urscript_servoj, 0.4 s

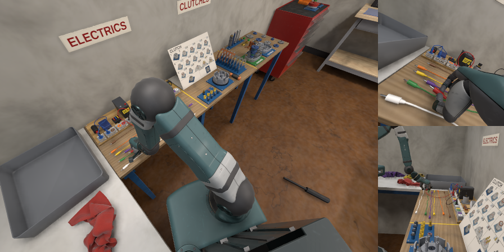R joints -37 42 126 -35 24, 457 333 876, 2 31 -95, 94 31 12, 0, tips 19 37 106, 19 57 108, 7 45 63. Torso joints 686. Base. Camera 10 151 1629, 56 -18 -81, -30 -95 0
servoj([-0.6455, 0.7388, 2.1990, -0.6089, 0.4111])
rq_move(255)
set_thumb([0.019, 0.037, 0.106])
set_index([0.019, 0.057, 0.108])
set_middle([0.007, 0.045, 0.063])
set_torso([0.686])
set_base([0.000, 0.000, 0.0000])

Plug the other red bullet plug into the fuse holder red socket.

servoj([-0.6492, 0.5436, 2.2743, -0.6516, -0.1077])
set_thumb([0.019, 0.045, 0.102])
set_index([0.021, 0.046, 0.102])
set_middle([0.007, 0.045, 0.062])
set_base([0.000, 0.000, -0.0003])
